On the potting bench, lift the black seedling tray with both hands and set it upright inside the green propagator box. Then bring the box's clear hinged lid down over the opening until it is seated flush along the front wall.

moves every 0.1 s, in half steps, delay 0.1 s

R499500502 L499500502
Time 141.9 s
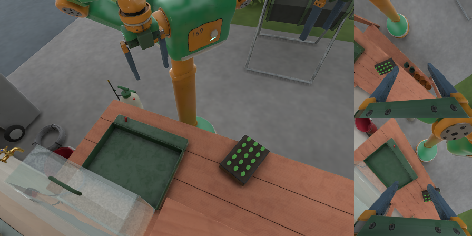C558 R473593351500600500590500543080e431550374 L596595378499600500589501545080e591550426

R499502502 L499502502
R499510502e500508500 L499510502e499510498
R501518502e502518499 L499520502e499520498
R501528502e502530499 L501528502e499530498
R499536502e500538500 L501536502e499538498
R499546502e500544500 L499544502e500544500
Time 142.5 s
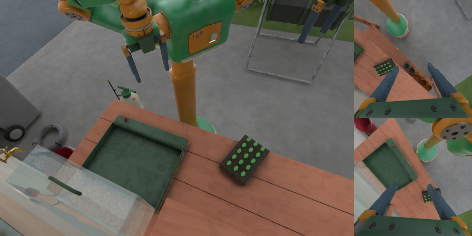C558 R473597351500600501590500543080e431554374 L596598378499600500589501545080e591554426

R499554502e498548499 L499552502e502548501
R499554502e497548497 L499554502e504548501
R499548502e499546498 L499550502e502546501
R499542502e502542499 L499542502e500542500
R499542502e502542499 L499542502e499542498
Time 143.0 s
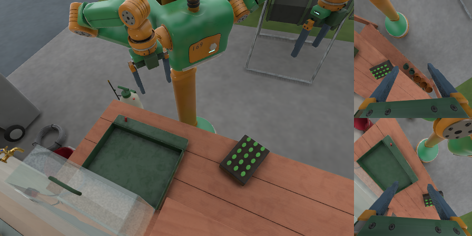C558 R473610351500600501590500543080e430566374 L596611378499600500590501545080e592566426

R499542502e500542500 L499542502e500542500
R501542502e502542499 L499542502e499544498
R501542502e502542499 L501542502e499544498
R499542502e502544499 L501542502e499544498
R499544502e500544500 L499544502e500544500
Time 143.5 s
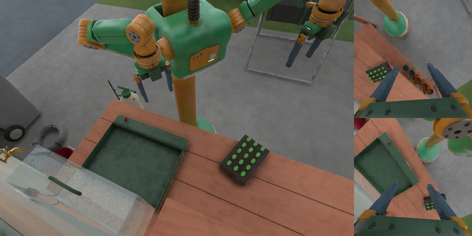C558 R473621351500600501590500543080e430577374 L596622378499600500589501545080e592577426

R499542502e500544500 L499542502e500544500
R499544502e500542500 L499542502e500544500
R499542502e502542499 L499542502e499542498
R500542500e502542499 L499544502e499544498
R500544500e502544499 L501544502e499544498
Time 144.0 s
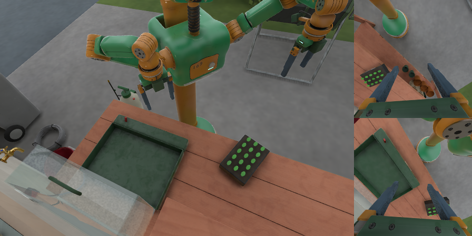C558 R473632351500600501590500543080e430588374 L596634378499600500589501545080e592588426

R499544502e500544500 L501544502e499544498
R499546502e499546498 L499546502e500544500
R499544502e500544500 L499544502e500544500
R499542502e502542499 L498542501e499544498
R501542502e502542499 L498542501e499544498
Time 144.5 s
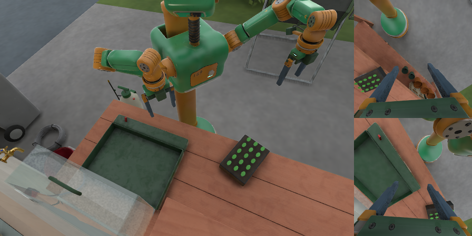C558 R473644351500600501590500543080e430600374 L596645378499600500589501545080e592600427

R501544502e501544498 L499544502e500544500
R499544502e500544500 L501544502e500544500
R499540502e501542502 L501538502e499542498
R499530502e505538503 L499530502e497538497
R501520502e504526501 L499522502e497528497
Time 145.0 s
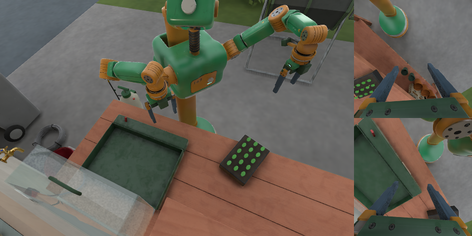C558 R473655351500600501590500543080e430611374 L596656378499600500589501545080e591611426

R501512502e502514499 Le498514499
hold
hold
L498502501500500500490
R502500499499504498500 L498502499498496499500
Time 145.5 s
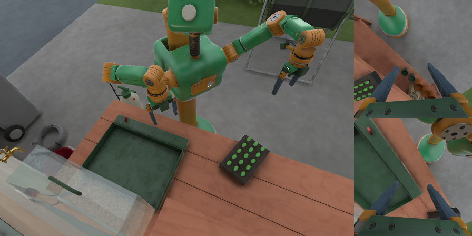C558 R473658351500600501590500543080e431614374 L596659378499600500589501545080e591615426

R505502496499508498500 L497502497495490497500
R510502493499516496500 L494502493491480497500e509510508
R517502487498524494500 L490502488486472496500e513514509
R525504480498536492500 L487502483482460497500e512514511
R530504476497542490500 L485504479478452496500e512514511
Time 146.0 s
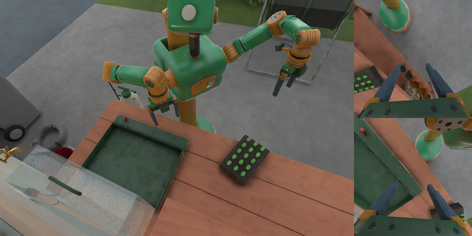C558 R475658349503600500594497533080e432613374 L595659376502600494583501556070e592616428

R532504476497546489500 L484504476476448497500e510512514
R534504473496546487500 L482502476475448499500e510512512
R534504473498546486500e512494490 L482502476474448504500
R534504473500546485500e512500484 L482502476473448506500
R534504473502548485500e508504479 L482502476473448506500e506510507
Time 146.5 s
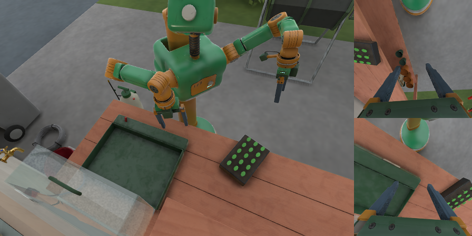C558 R484659342511599495599489495080e436610373 L591660370511597477551514585070e594619431

R534504473502548485500e509502481 L481502479473450508500
R534502473502546485500e508504479 L483502478472450511500
R534502475502544485500e511502482 L483502478472452512500e504506499
R534502473504544484500e512502484 L481502479471452515500
R534502473504544484500e511502482 L481502479472454517500
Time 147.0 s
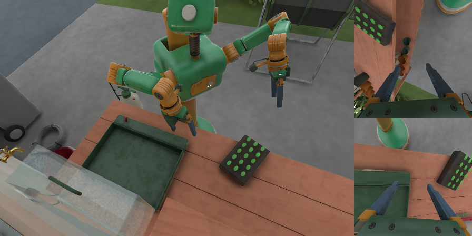C558 R493660334520598491586478455080e439610368 L586661364519590461507538592070e595620432

R534502473506546484500e511504480 L481502479472454519500
R534502473507546483500e511506480 L483500478472454519500
R534504473507544483500e512504484 L483500478470456519500
R534504473507544481500e512504484 L481500479471456521500
R534502475507542481500e509506483 L481502479471458523500
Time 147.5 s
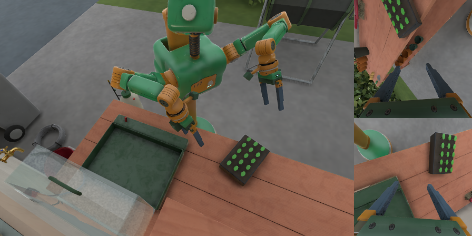C558 R502661327529595488558472423080e443611363 L582661358525582449465557574070e594618431

R534500475509542481500e511510480 L481502479470458526500
R534502473511544482500e513510479 L481502479471460528500
R534502473511542482500e516506483 L479500479471462528500
R534502473511542482500e514506483 L479500479471462528500
R532502474513542479500e512508484 L480502481471462530500
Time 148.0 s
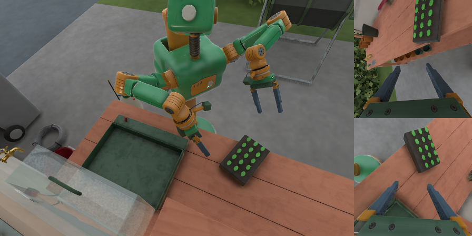C558 R511661319537591483520475405080e446613359 L577662352529574439430560539070e592615428

R532502474513542479500e511512480 L482502480472464531500
R534500475515540479500e513510481 L482502480472464531500
R534500475515540479500e516508483 L482502480472464531500
R534502473515540479500e516512483 L480502481472466531500
R532502474516540478500e515514481 L480502481472468533500
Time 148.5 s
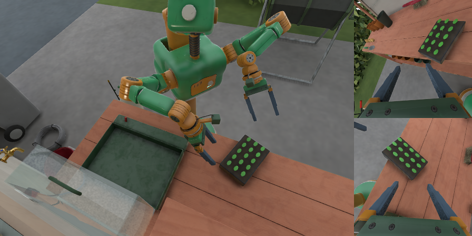C558 R520662312546586480480488403080e450615354 L573662346533566432410543498070e588613422

R532500474516538478500e515516481 L480502481471468536500
R534500475518538478500e518512484 L482502480472468538500
R534502473518538478500e521508485 L482502480474468537500
R534500473518538478500e520512483 L480502481474470537500
R532500476518536478500e520514483 L480502483474470537500
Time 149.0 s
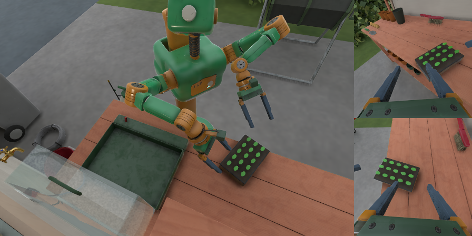C558 R528663305554581476447510416080e455618350 L568663340535559427407509464070e585612414

R532502476520536477500 L480502483474470537500
R534500473522536477500 L480502481474472537500
R534500473522534477500 L480502481474472539500
R532500474520534477500e520522482 L482502482474474539500
R527500479519528480500e513528479 L485502486479478534500
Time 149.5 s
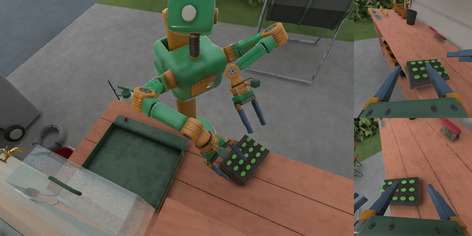C558 R537663297561574473429537440080e461620346 L563663335537553423424470443070e581614406

R520500483516522483500e509528483 L486502489483482526500
R514498490509516489500e507522488 L492502494489488518500
R509498495504510493500 L495500497493494512500
hold
R502500501
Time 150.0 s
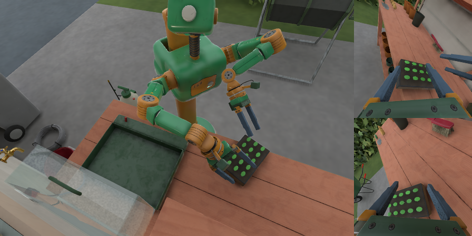C558 R542663293565570470425553460080e463626343 L560664332537550422441447439070e580616401

R501500502500500500500
hold
hold
hold
R499498504 L499500504
R500498506
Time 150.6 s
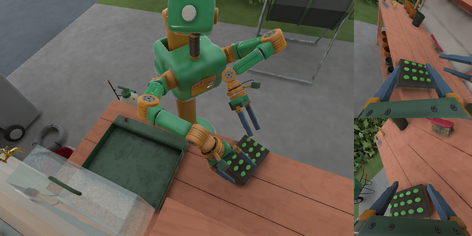C558 R542663293565570470425553460080e463626343 L560664332536550422442447439070e580616401

hold
hold
hold
R506512507 L506514507500498500500
R513526509 L510530512
R516546512500498500500e505520490 L507550510
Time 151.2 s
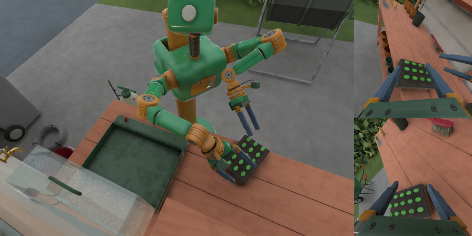C558 R543664293565569470425553460080e463626343 L560665332537550422442447438070e580616401

R514558512e503526489 L504562505
R512554513 L498556499
R510540514 L493542496e501538470
R508522514 L490524495e499532475
R511510515e503512495 L488514493
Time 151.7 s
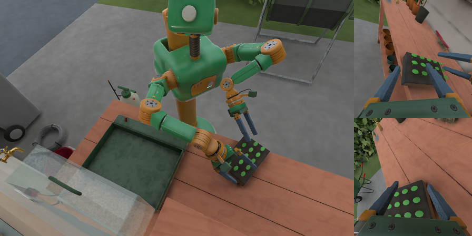C558 R546677295565570470425553460080e464630341 L561678332537550422442447438070e580624395

R511504515e502518493 L487504491
R510502514e503514495 L489500491
R510500512e503510497 L491500492
R511498515e503508497 L489498491
R511490515 L491490490
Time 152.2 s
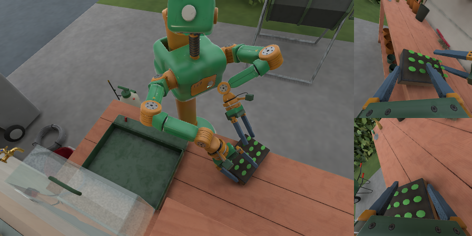C558 R548678297565570469425552460080e464632340 L559679331539551423442448437072e578626391

R509478516 L493480492
R507460517 L493458492
R507442515e502504499 L494438493
R507432515e503512497 L494430493
R502438514505500494500e507512494 L495434491
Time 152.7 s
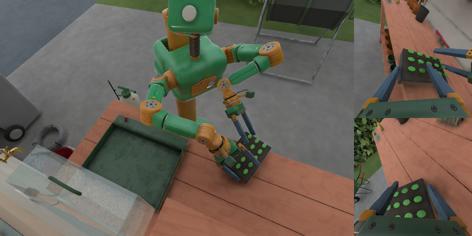C558 R549671297564570468424551459080e464631340 L558673331539552424443450435072e578622394

R504460513 L495456491
hold
hold
R507496515
L494494493
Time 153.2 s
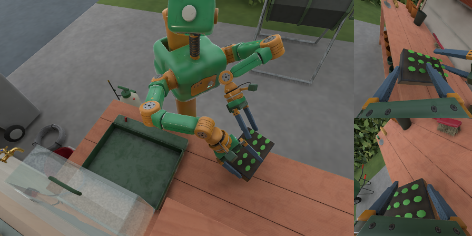C558 R548664297565569468425551459080e464632340 L558665330539552424443449436072e578619397

R503496516 L492494494
R496496516506500498500 L486494494492508502500
R482498516506502498500 L475494493494514502500
R460498520508506498500e464484511 L460494493494522502500
R438498523510510499500e444474521 L445494491494528502500
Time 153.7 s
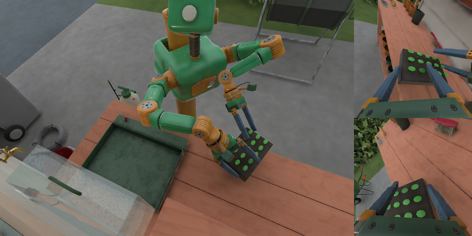C558 R545663298564570467424551460080e462631340 L556665330536552422440449438072e578619397

R416498527510514499500e430476530 L429494492493536504500
R404498529510516499500 L418494491495540504500
R400500530512516498500 L416494490495542504500
R402500529512518498500 L413494489495544504500e500506494
R404500529512518498500 L413494489493544504500e500508492
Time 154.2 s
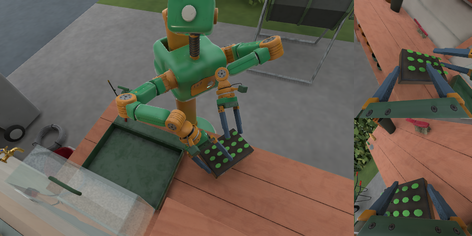C558 R520663301558572461418551474080e443628348 L539665330512553416425449458073e577619396

R407498530512518498500 L411492489493544504500e498512488
R407500530514518498500 L409494488493546504500e497516484
R407500530511518497500 L409492488493546504500
R409500530511518497500 L407492488493544506507
R411500529511520497500 L407492488495544506500
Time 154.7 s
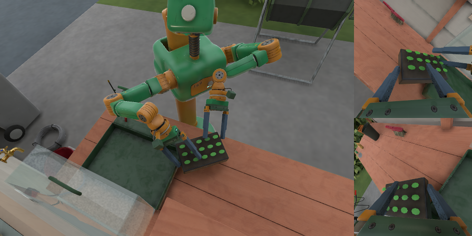C558 R493663306550575456415551491080e426639358 L519665328483553417415449485073e576620394

R411500529513520496500 L405492489495546506500
R413500529511520495500 L403494492493546506500e480518477
R413500529511520495500 L402494492494546508500e472516477
R415500530510522493500 L402494492496546507500
R414500528510522493500e492534523 L402494492498546507500
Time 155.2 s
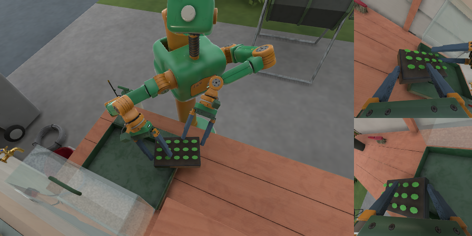C558 R466663311541578453415551510080e420653366 L498665325456553428415449515073e570623389

R416500527510522493500 L400494495498544507500
R416500527510522493500 L400494495496544507500
R422500526510522493500e494514516 L404492493496542507500
R432500523508520493500e489502526 L412488493497536509500
R447500518507516494500e488492529 L426490497497530509500
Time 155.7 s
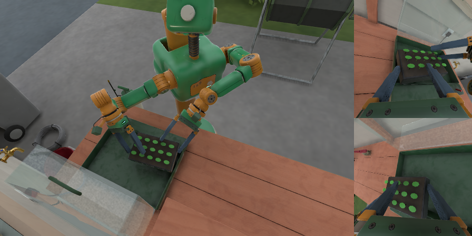C558 R443663318533581451420551530080e418660371 L476665322434554447425449542072e558626383

R467498514504510493500e490494528 L446494502497524509500
R484496509502506493500e494496516 L464496507498516509500
R499496504
hold
L488496510
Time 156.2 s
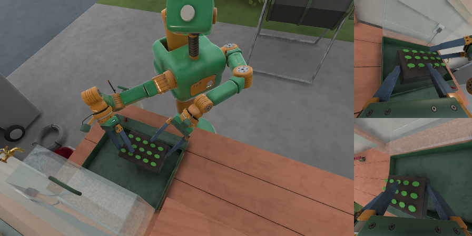C558 R435664320530582451423551538080e416658376 L468664320427552455431448551072e552636379

hold
R511502501 L488500508
R513512496 L491510505
R515524493 L493522504
R516538497498496494500 L492536507
R513548502 L490542509
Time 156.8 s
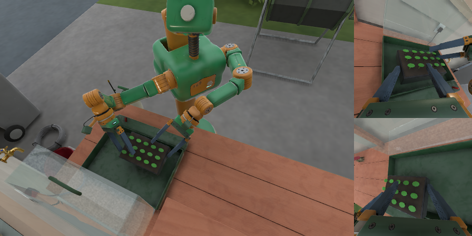C558 R435666319530582451423551538080e416660377 L468667319427552455431448551072e552638378

R511546503 L488542510
R511538503 L486536510
R511528503 L489526512
R511518503 L491516511
R504508505 L498506507
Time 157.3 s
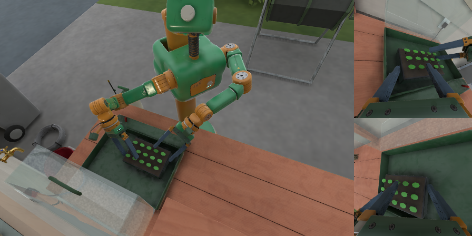C558 R435678319531582451423551537080e416666383 L468677319427552455431448551072e552642378

R496504507 L503500503
R490500509 L509492503
R486486510 L520482504
R488466510 L533468513
R492446507 L546456520
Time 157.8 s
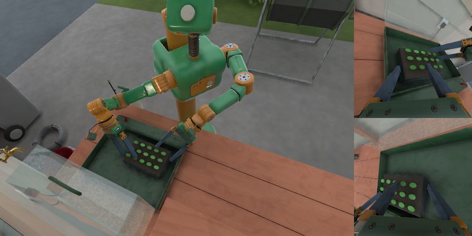C558 R433677320533581451424553537080e417667384 L470677320425550456434446552070e555644378

R493426506501502502500e495452468 L559446528
R494414502495498506500e493438477 L567446534
R491416490482488516500e497448482 L571464533499500498500
R487424479468480526460e501468483 L569482527
R484430476462478532460e502478485 L568494523
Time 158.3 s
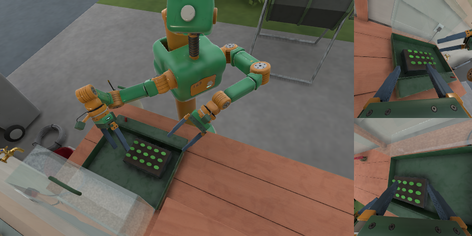C558 R431659320531580449420551531080e415655378 L485665326426550456433447552070e570636383

R484432474461478537460e504482484 L568496523500500500500
R484434476463478538478e504484480 L568496523
R486436475465480538500e508482479 L568496523
R486440475468480539500 L563496521
R486442475468482541500 L556496521
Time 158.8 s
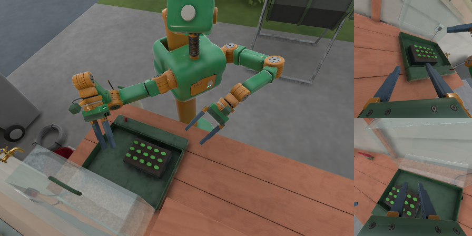C558 R427643313521568430405530500028e417650373 L502664332426550455433447552070e585638391

R486444475471482542500 L547496517
R487446477473484544500 L535498512
R487450477473484544500 L524498510
R487454477476486545500 L514500506
R489458476478486544500 L507500504
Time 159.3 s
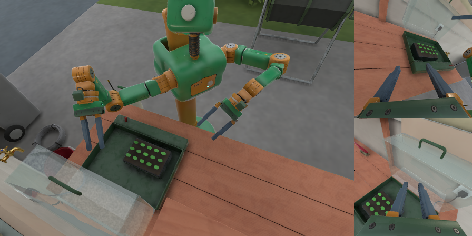C558 R424629306511555417402491481028e419646368 L513663335425550456433446552070e592641398

R489458478478486546500
R489462478480488546500
R491464478483490547500
R493466477483490547500
R494470479485490546500
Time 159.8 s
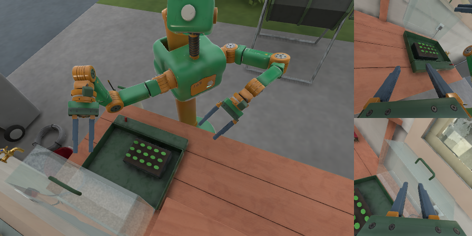C558 R420620299502542409417450475028e420644366 L514663335426550456433446552070e592641398

R492474480485490548500
R491476478487492548500
R493478477489492547500
R496480478491492547500
R496484478492494548500
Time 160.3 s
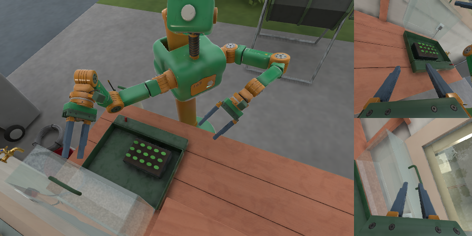C558 R418613292495530405448418477028e421644365 L514663335426550456433447552070e592641398

R496488478493494546500
R498492480494496542500
R499494484496496535500
R499496490497498526500
R499496496498498515500
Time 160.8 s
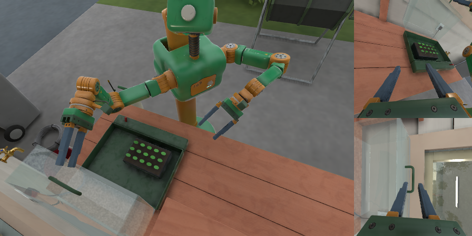C558 R417611286490521403484403480028e421645365 L514663335426550456433446552070e592641398

hold
hold
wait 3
R501496504
hold
hold
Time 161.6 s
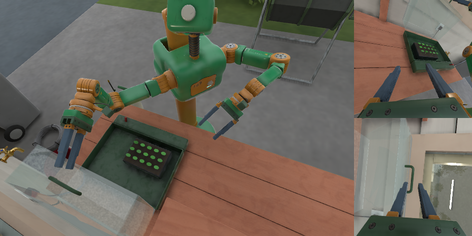C558 R417610285489520403491402481028e421645365 L514663335426550456433446552070e592641398

hold
R503506495
R503512482
R500514465
R497512455
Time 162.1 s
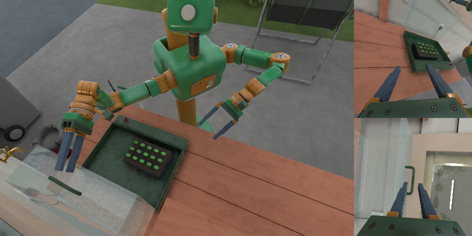C558 R417612282489520403491402481028e421645365 L514663335426550456433447552070e592641398

R497508457
R498506467500500500472
R499502484
R500502494
hold
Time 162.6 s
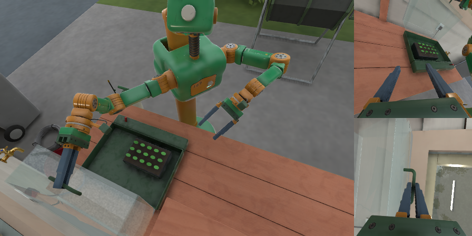C558 R416614273489520403490402481009e423643362 L514663335426550456433446552070e593641398

R501506502
R505504509502500501500 L500500500
R508502519506502500500
R516500539512506498500
R526500559520510496500
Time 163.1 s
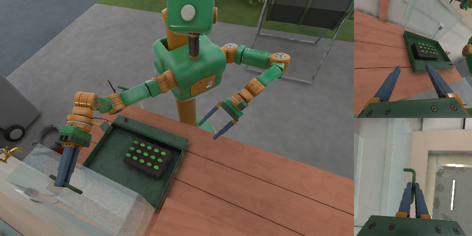C558 R417613275489521403489403480009e422644362 L513663335426550456433446552070e592641398

R534504579525512494500e506474500
R540508590529514493500e508472498
R536514585528512496500
R533520574526510496500
R532522565524508497500e504472507
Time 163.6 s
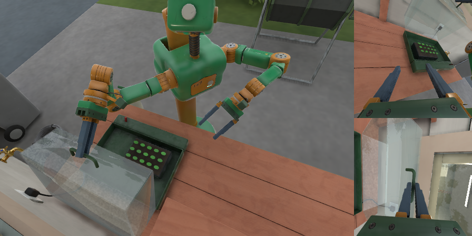C558 R426613295480540410482409463009e424638362 L514663335425550456433446552070e592641398

R528524552522506497500e497466524
R524524539518502499500e491470534
R522524533516502497500e490474536
R522526531516504499500e493474533
R524526530518504499500e495472533
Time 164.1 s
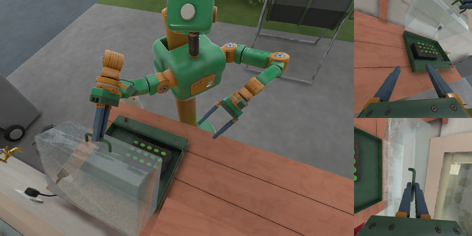C558 R430617309476551418477414454009e423631367 L513663336426550456433447552070e592641398

R532538545525504499500e497466545
R541554565530508497500e501458558
R544570577537510497500e504462561
R542578577539510499500e507466557
R540584571539510499500e509470550
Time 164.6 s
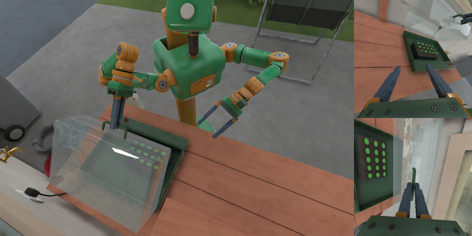C558 R437627326470567432471426440009e422623380 L513663336426550456433447552070e592641398

R537588566539508499500e513472548
R533594561539508499500e514474546
R532598557539508499500e513482529
R528602552540506501500
R525604547538506501500
